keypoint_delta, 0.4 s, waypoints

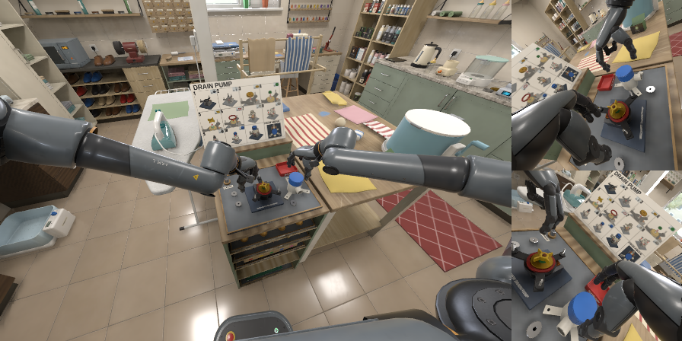R 172 486 478, -1 100 0, -54 -1 84, 72, tips 17 3 124, 28 91 125, 6 91 125, -13 40 67. L -30 474 406, 0 100 0, -46 -1 -89, 54, tips 17 -12 124, 27 -82 125, 6 -82 125, -13 -40 66. Base. Head -6 46. Camera 619, 0 71 70, 100 0 0

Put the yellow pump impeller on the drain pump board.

R500500500502500496497500503t500500500i500501500r500500500 L560506528499501497503500505t500499501i500500500m500500500r500500500 B500500500 E499500
